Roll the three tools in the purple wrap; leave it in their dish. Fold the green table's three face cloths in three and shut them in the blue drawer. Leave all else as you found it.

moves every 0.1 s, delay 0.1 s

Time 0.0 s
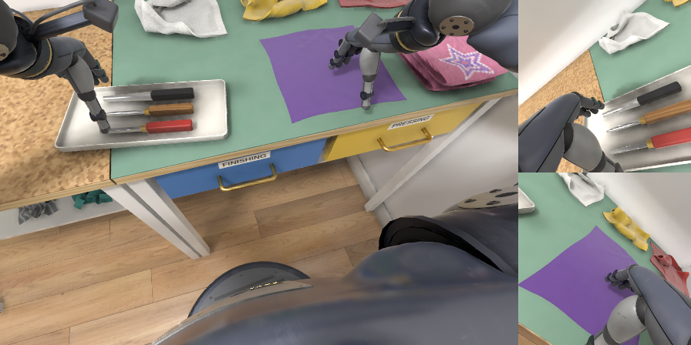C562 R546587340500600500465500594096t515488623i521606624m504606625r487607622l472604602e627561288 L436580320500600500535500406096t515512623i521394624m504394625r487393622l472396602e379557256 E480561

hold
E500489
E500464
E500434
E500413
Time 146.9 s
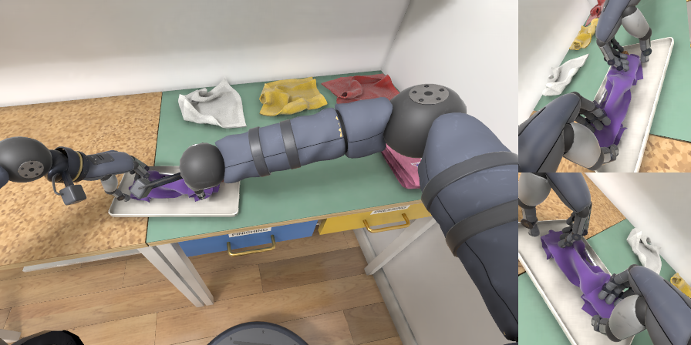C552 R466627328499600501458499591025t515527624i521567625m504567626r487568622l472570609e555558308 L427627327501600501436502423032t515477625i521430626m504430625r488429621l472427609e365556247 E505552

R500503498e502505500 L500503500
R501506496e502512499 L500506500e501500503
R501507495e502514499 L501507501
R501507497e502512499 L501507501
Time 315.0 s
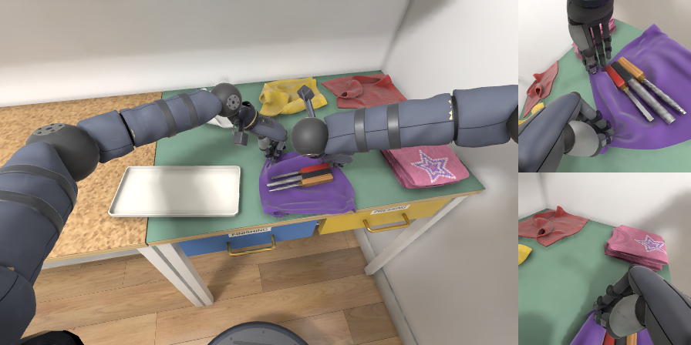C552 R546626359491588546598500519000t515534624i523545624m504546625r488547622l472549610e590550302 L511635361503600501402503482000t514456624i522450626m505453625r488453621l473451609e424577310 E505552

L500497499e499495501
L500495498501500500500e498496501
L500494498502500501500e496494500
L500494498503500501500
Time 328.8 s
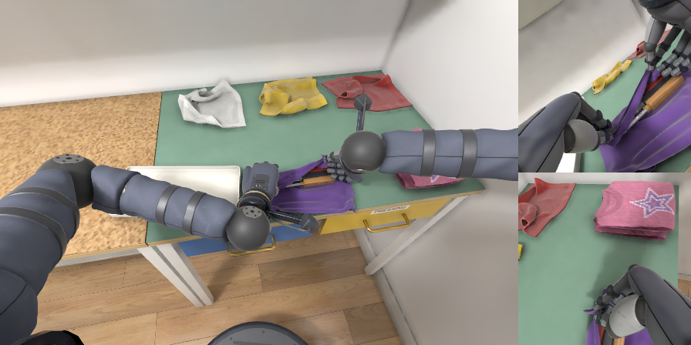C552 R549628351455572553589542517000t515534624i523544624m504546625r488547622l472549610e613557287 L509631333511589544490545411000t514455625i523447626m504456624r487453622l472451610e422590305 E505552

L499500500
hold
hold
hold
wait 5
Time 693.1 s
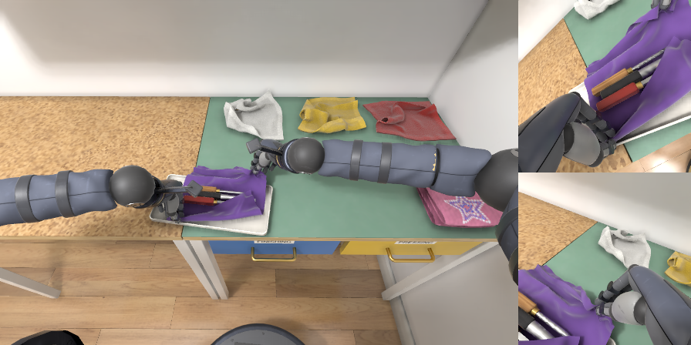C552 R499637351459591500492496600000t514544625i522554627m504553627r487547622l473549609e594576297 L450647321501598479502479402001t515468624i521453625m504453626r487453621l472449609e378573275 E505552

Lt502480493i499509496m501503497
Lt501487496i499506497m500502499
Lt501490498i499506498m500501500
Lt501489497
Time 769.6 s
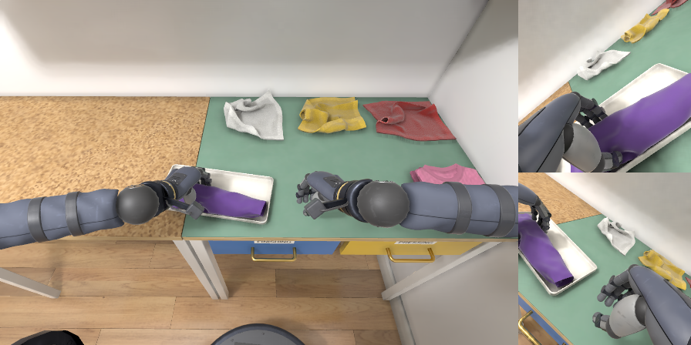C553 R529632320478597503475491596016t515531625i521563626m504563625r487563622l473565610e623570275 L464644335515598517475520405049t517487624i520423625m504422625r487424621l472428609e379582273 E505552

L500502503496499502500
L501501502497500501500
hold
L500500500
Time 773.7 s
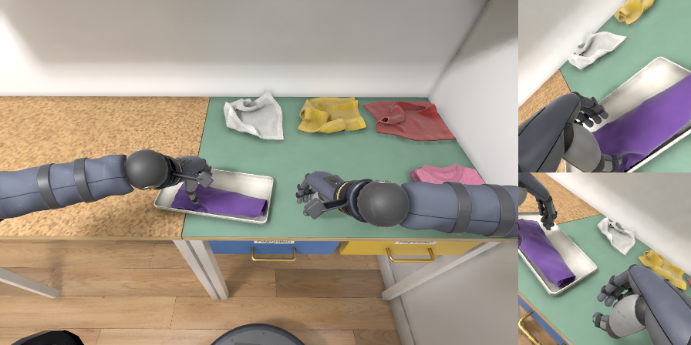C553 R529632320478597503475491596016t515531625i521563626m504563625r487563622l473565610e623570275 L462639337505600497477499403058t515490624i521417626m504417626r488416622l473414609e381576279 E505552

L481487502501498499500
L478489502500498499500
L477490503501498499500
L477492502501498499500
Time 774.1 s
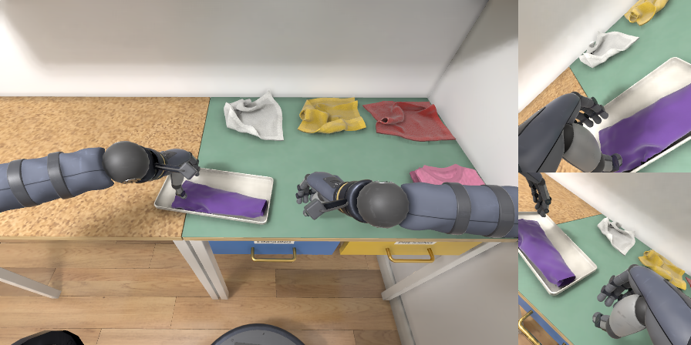C552 R529632320478597503475491596016t515531625i521563626m504563625r487563622l473565610e623570275 L454634338507600499480500402058t515490624i521417626m504417626r488416622l473414609e376571273 E505552

L475494502501498499500
L473495502502498499500
L471495502502498499500
L469496502502498499500
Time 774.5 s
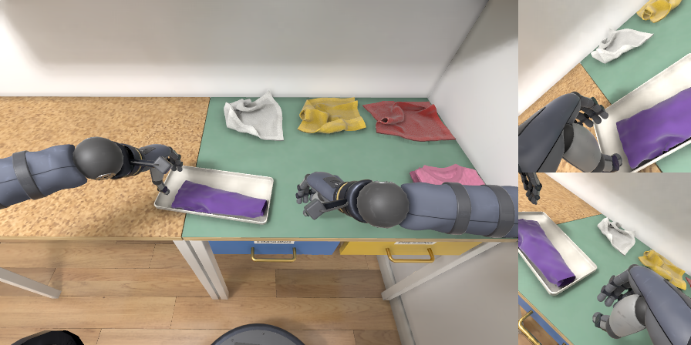C552 R529632320478597503475491596016t515531625i521563626m504563625r487563622l473565610e623570275 L443631339508600501483503401058t515490624i521417626m504417626r488416622l473414609e371567264 E505552

L467497502502499499500
L464498502502499499500
L465498502501498499500
L478499501501498499500
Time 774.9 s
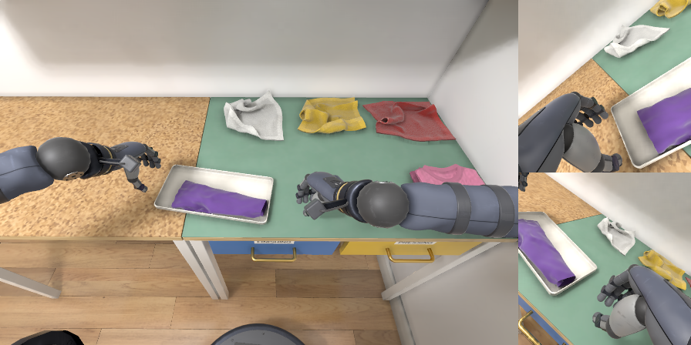C552 R529632320478597503475491596016t515531625i521563626m504563625r487563622l473565610e623570275 L428630340510599504485506401058t515490624i521417626m504417626r488416622l473414609e367562254 E505552

hold
hold
hold
hold
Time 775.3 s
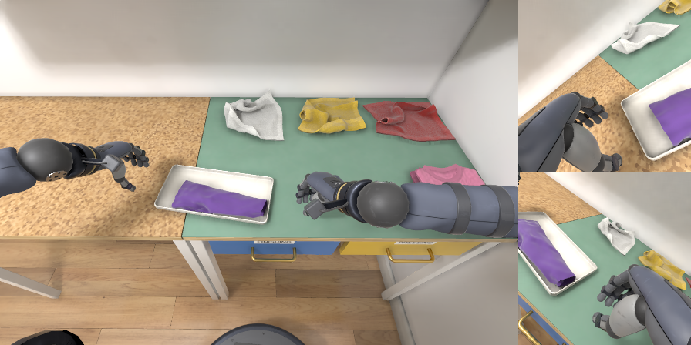C552 R529632320478597503475491596016t515531625i521563626m504563625r487563622l473565610e623570275 L424630340511599505487507401058t515490624i521417626m504417626r488416622l473414609e367561253 E505552

L500500500 B501500500
B509500500
B524500500
B539500500
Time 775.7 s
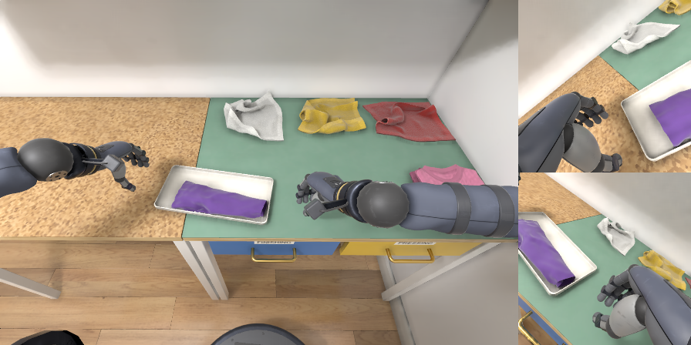C552 R529632320478597503475491596016t515531625i521563626m504563625r487563622l473565610e623571279 L424629341511599506487507401058t515490624i521417626m504417626r488416622l473414609e367561257 E505552

B548500500
B550500500
B545500500
R500498497 B534500500
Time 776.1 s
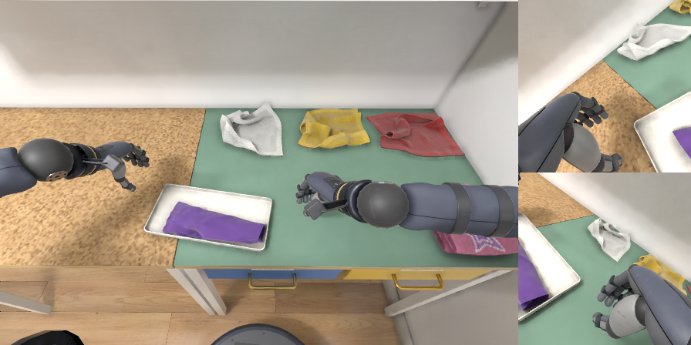C553 R529632319478597502475492596016t515531625i521563626m504563625r487563622l473565610e623570276 L424630340510599505487506401058t515490624i521417626m504417626r488416622l473414609e367561254 E505552

B518500500
hold
hold
hold
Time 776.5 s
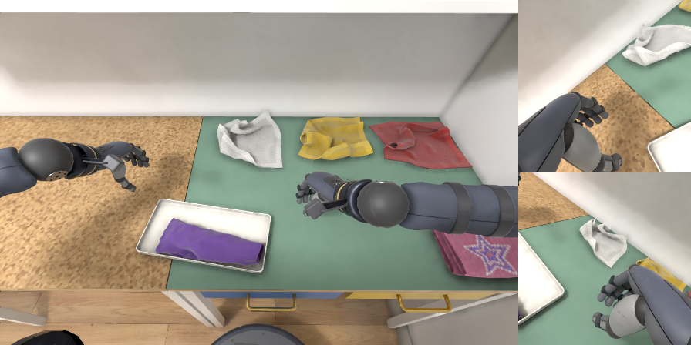C553 R529632319478597502474492596016t515531625i521563626m504563625r487563622l473565610e623570274 L424630340510599505487506401058t515490624i521417626m504417626r488416622l473414609e367561252 E505552

hold
hold
hold
hold
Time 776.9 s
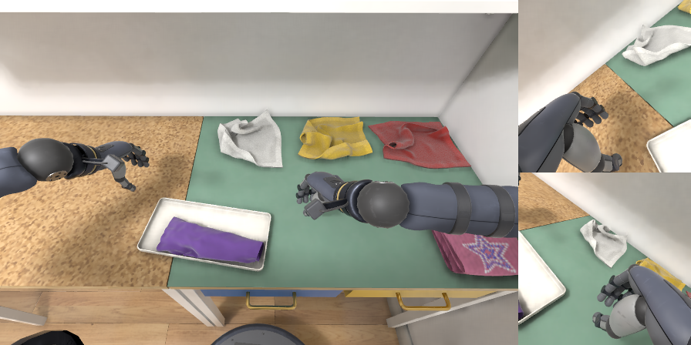C553 R529632320478597503475492596016t515531625i521563626m504563625r487563622l473565610e623570275 L424630340510599505487507401058t515490624i521417626m504417626r488416622l473414609e367561253 E505552

R502499500r500501500 L503499499m500501500r500501500l500502500
R512498507500501499500t500495500i500505500m500505500r500505500l500505500 L519496504500503501500t500491500i500509500m500510500r500509500l500510500
R522497514500502498500 L538493510500505501500t500488500i500512500m500512500r500512500l500513500
R527497517500502497500 L546491512499506501500t500489500i500512500m500513500r500512500l500512500
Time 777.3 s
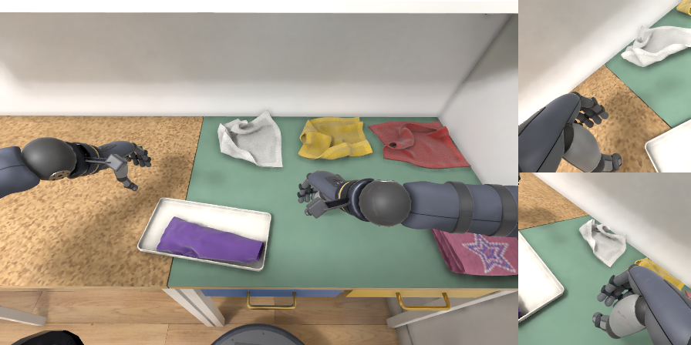C552 R532631322479598503475492597021t515529625i521565626m504565625r487566622l473568610e626568273 L430629342510599505484507402047t515485625i521422626m504423626r488422622l473421609e369564259 E505552

R528497518500502497500 L547492511499506502500t500491500i500506500m500506500r500506500l500505500
R527496518500503497500 L546494511500507502500t500497500i500505500m500504500r500504500l500503500
R525497518501503498500 L545495512500507501500t500497500
R525498519501502497500 L544496512500506501500t500495499i500505499m500503499r500502500e524509536
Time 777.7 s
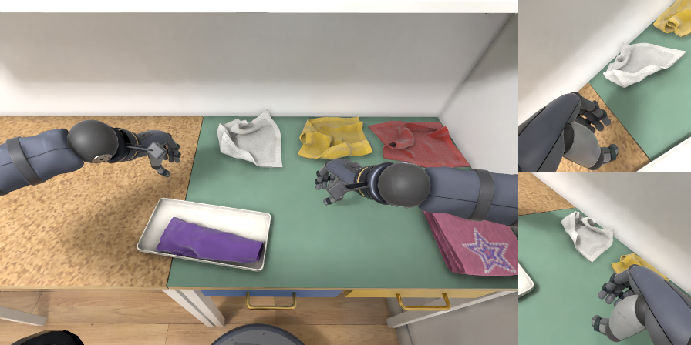C552 R544630330483598504479492597026t515526625i521568626m504567625r487567622l473570610e629564269 L450626347508600503474505404028t515475625i521432626m504432626r488431622l473430609e377571275 E505552

R525498520500502497500 L545497512500506501500t500498500i500501500m500500499
R525498521500502497500 L545497513500506501500i500499500m500499500
R524499521500502498500 L545499513500506501500
R524499522500503498500 L546500513500507501500t500501500
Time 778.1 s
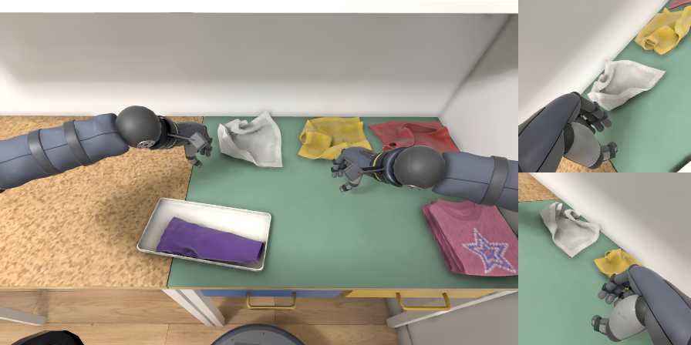C552 R555629339487599505481493598026t515526625i521568626m504567625r487567622l473570610e630562267 L470624352507600502465504406025t515473624i521433625m504433625r488432622l473430609e389574290 E505552

R524500523500503498500 L547501514500507501500e536505530
R525501525500502498500 L548502515501507501500e539503529
R525501528500502498500 L549504515501507501500e541504526
R525501529499502498500 L550505516501507501500
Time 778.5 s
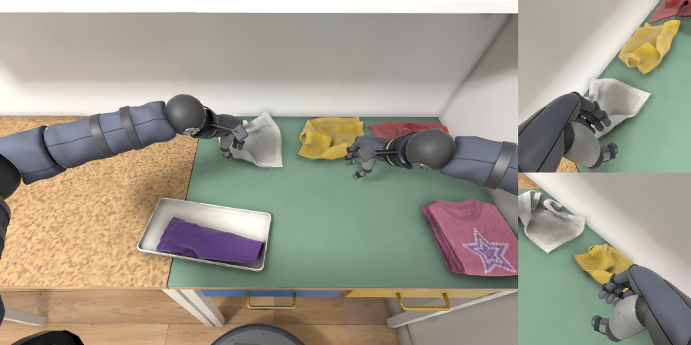C552 R565629348490599505484494599026t515526625i521568626m504567625r487567622l473570610e630560268 L488625358505600501457503410026t515474624i521433625m504432625r488432622l473430609e402576300 E505552

R524502528499502498500e494494510 L550507516501507501500
R523502528500503498500e493495511 L548507516501507501500
R522502528500503498500 L544507515502506501500
R519503526500502497500 L540508515502506501500
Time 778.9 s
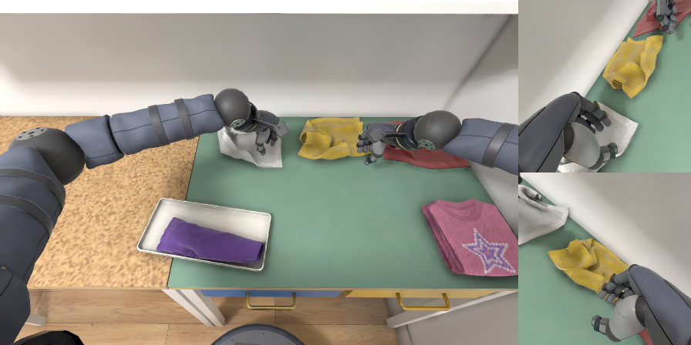C552 R576631362493600504488495599026t515526625i521568626m504567625r487568622l473570610e626558274 L512628366503600501446503416026t515474624i521433625m504432625r488432622l473430609e426578310 E505552

R517503524500502497500 L536509514501507501500
R514504521500502498500 L530509512501506500500
R511505519500502498500 L524510510501505500500
R509508516 L521511509501504500500
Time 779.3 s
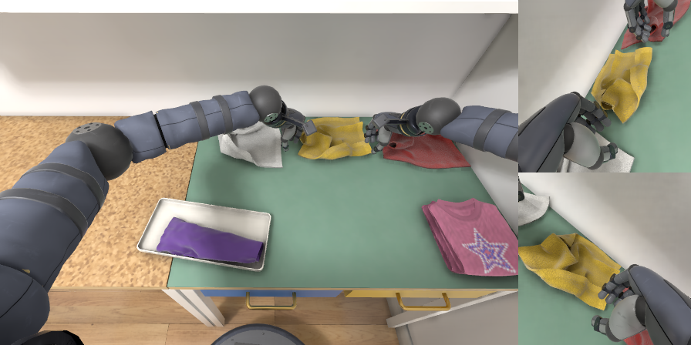C553 R583632372496600503491496600026t515526625i521568626m504567625r487568622l473570610e621559279 L527632372502600502438503421026t515474624i521433625m504432625r488432622l473430609e441580312 E505552

R508511515500501498500 L519511509501504500500
R507514514 L516513508500503500500
R505514512501501498500 L512513507500503499500
R503509506 L506508504
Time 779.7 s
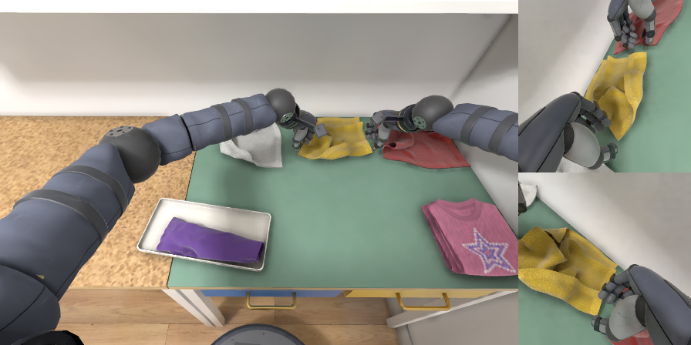C552 R587638379499600503492497600026t515526625i521568626m504567625r487568622l473570610e617563284 L534638376502600502434503425026t515474624i521433625m504432625r488432622l473430609e452581312 E505552

L501502501
R499499500
hold
L500500500500499500500
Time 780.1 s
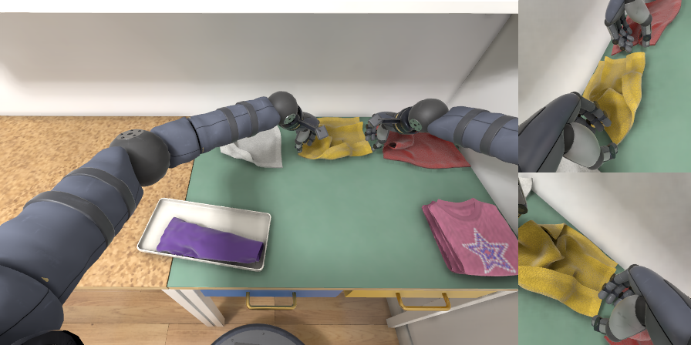C552 R587639380500600504493496600026t515526625i521568626m504567625r487568622l473570610e617563284 L535639376503600503433504426026t515474624i521433625m504432625r488432622l473430609e452582312 E505552

L502503503501493500500
L504505506502486499500e508500499
L504507506503483499500e510501498
L502507505503483499500e510503498
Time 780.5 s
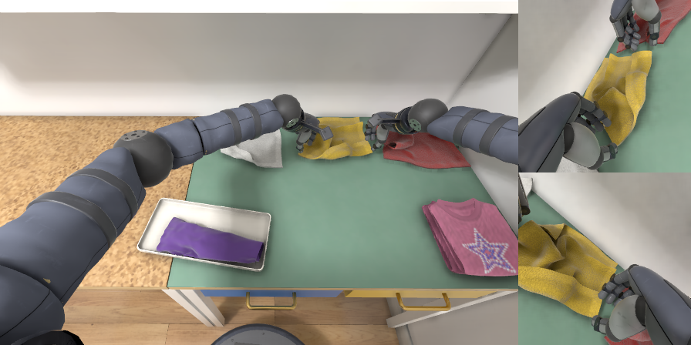C552 R587639380500600504493496600026t515526625i521568626m504567625r487568622l473570610e617563284 L536641378503600505444506417026t515474624i521433625m504432625r488432622l473430609e455582311 E505552

L501509502502485499500
L500509502501488499500
L500511501501493499500
L500512500
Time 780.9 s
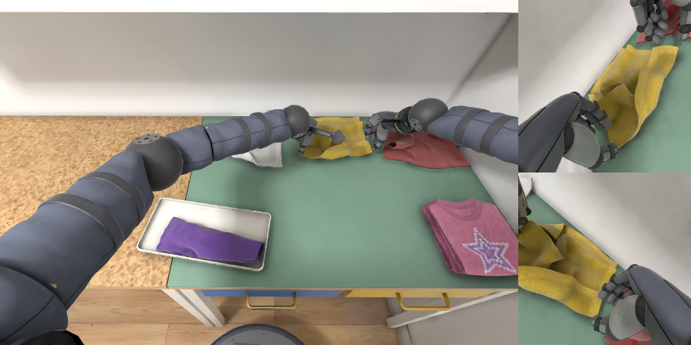C552 R587639380500600504493496600026t515526625i521568626m504567625r487568622l473570610e617563284 L537644379503600508461508408026t515474624i521433625m504432625r488432622l473430609e458584310 E505552

L500511500
L500508500
L500506499
L500504499
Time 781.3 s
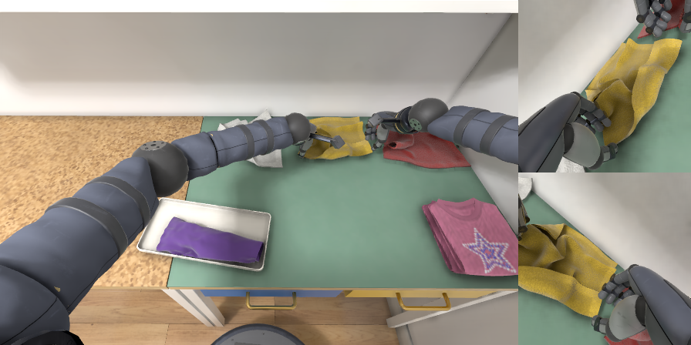C552 R587639380500600504493496600026t515526625i521568626m504567625r487568622l473570610e617563284 L537649380503600509463509408026t515474624i521433625m504432625r488432622l473430609e460586309 E505552

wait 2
L500500500
hold
Lt500495500i500504500m500505500r500505500l500504500
Li500505500l500505500
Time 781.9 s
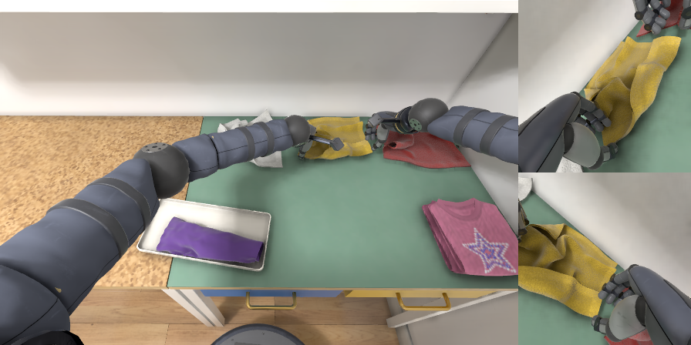C552 R587639380500600504493496600026t515526625i521568626m504567625r487568622l473570610e617563284 L537650379503600509463509408024t515473624i521434625m504434626r488434622l473431609e460587309 E505552

L500501500t500495500i500505500m500506500r500506500l500505500
Lt500496500i500506500m500506500r500506500l500505500
Lt500496500i500506500m500506500r500506500l500505500
Lt500495500i500506500m500506500r500506500l500505500
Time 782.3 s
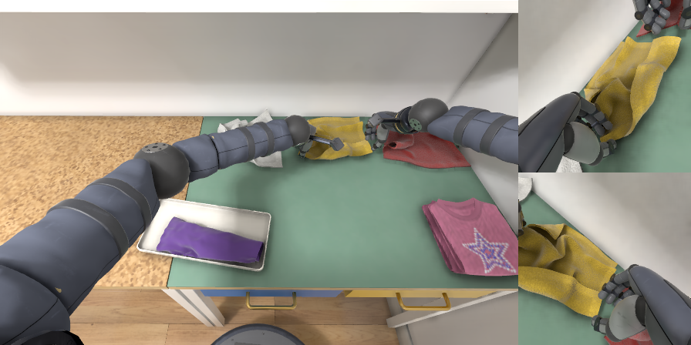C552 R587639380500600504493496600026t515526625i521568626m504567625r487568622l473570610e617563284 L537650380503600509463509408012t515468624i521440626m504440626r488441622l473437609e460587309 E505552

Lt500495500i500506500m500506500r500506500l500505500
Lt500495500i500507500m500506500r500506500l500505500
Lt500495499i500507499m500506499r500506499l500505500
Lt500493499i500508498m500506499r500506499l500505500
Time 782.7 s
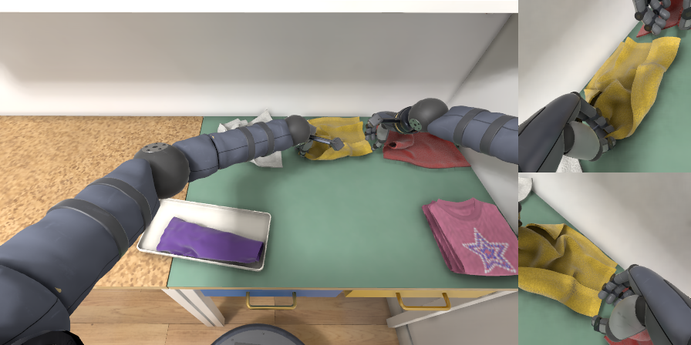C552 R587639380500600504493496600026t515526625i521568626m504567625r487568622l473570610e617563284 L537649380503600509463509408002t515464625i521447626m504448626r488449622l472445609e460587309 E505552

Lt500494499m500506499l500505500
Lt501489497i499507498m500503499r500502500l500505500
Lt501481493i498512495m501505497
Lt502474490i498515494m501507496
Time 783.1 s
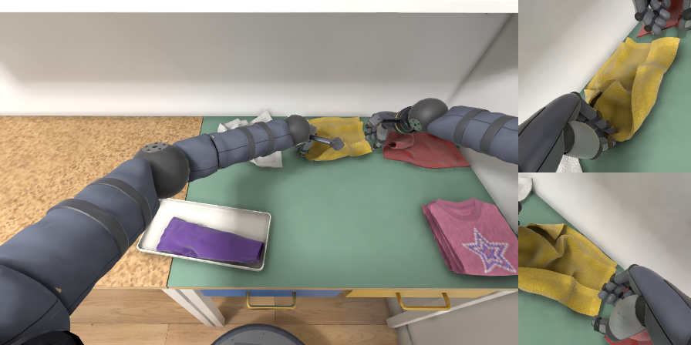C552 R587639380500600504493496600026t515526625i521568626m504567625r487568622l473570610e617563284 L537649380503600509463509408000t515464626i521448626m504450626r487453621l472450609e460587309 E505552

hold
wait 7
L499497500
L499492500
L499490499
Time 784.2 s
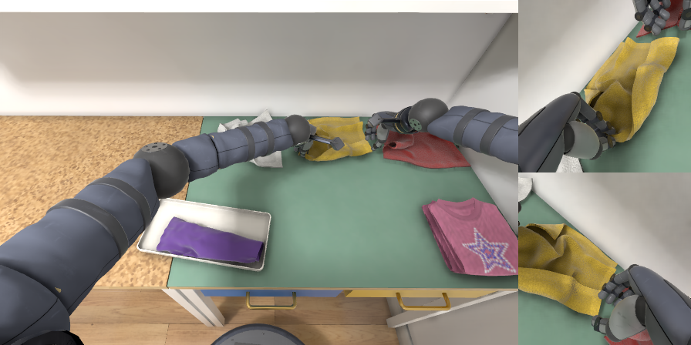C552 R587639380500600504493496600026t515526625i521568626m504567625r487568622l473570610e616563284 L537648379503600508463509408000t515463625i522450626m504450626r487453621l472451609e459586309 E505552

L499489498
L498490496
L497490494
L496491492
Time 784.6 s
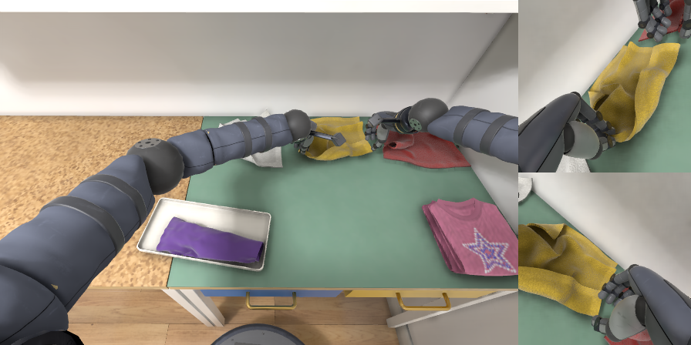C552 R587639380500600504493496600026t515526625i521568626m504567625r487568622l473570610e616563284 L537645378503600509463509408000t515463625i522450626m504450626r487453621l472451609e457585310 E505552

L495493491
L496496493
hold
L500500500
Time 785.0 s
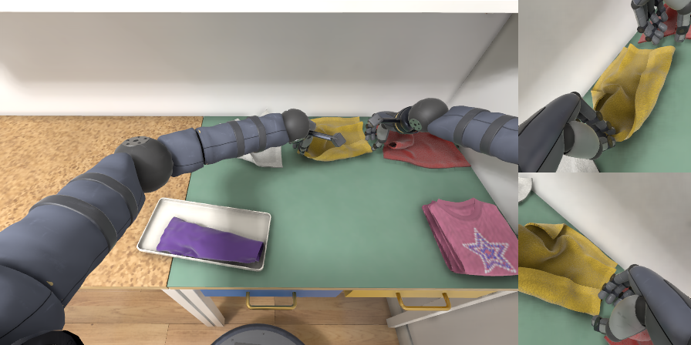C552 R587639380500600504493496600026t515526625i521568626m504567625r487568622l473570610e617563284 L535642375503600509463509408000t515463625i522450626m504450626r487453621l472451609e453585311 E505552

hold
hold
hold
hold
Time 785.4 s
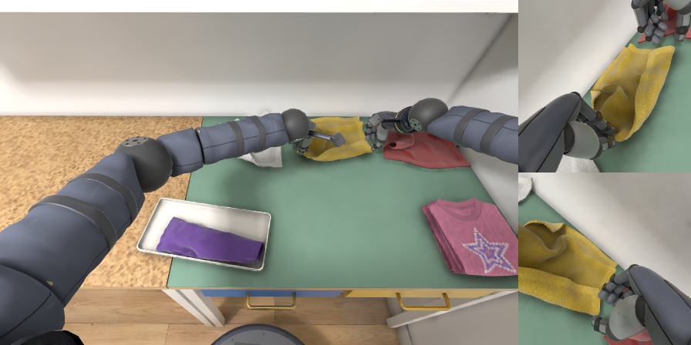C552 R587639380500600504493496600026t515526625i521568626m504567625r487568622l473570610e616563284 L535642375503600508463509408000t515463625i522450626m504450626r487453621l472451609e453585311 E505552

hold
hold
R503494497499500501500 L499493492e494495502
R506488494498499501500 L498487484499499500500
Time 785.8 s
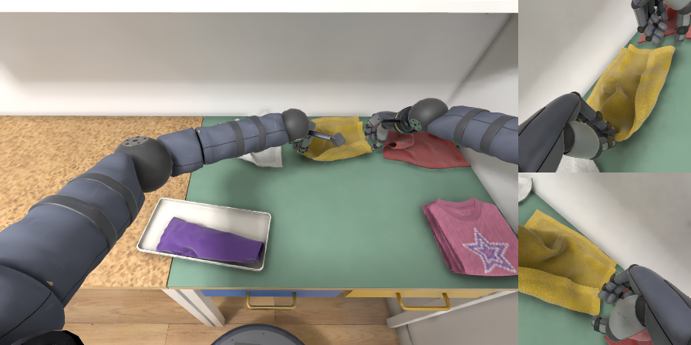C552 R587639380500600504493496600026t515526625i521568626m504567625r487568622l473570610e617563284 L535642375503600508463509408000t515463625i522450626m504450626r487453621l472451609e453585311 E505552

R506485493498498501500 L497484480
R505487492498498501500 L496486478499498501500
R504490493499498502500 L497487478
R503493493499499502500 L497489478499498500500
